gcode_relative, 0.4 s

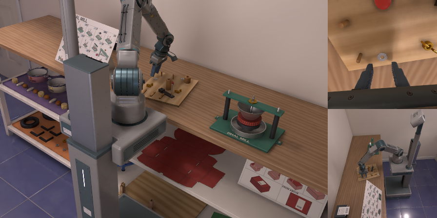R 533 224 49, -3 25 -97, -99 -12 0, 38. Base. Camera -876 -844 929, 69 49 -53, 60 -80 4

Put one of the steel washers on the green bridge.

G91 G1 X-1.4 Y-0.1 Z-18.7
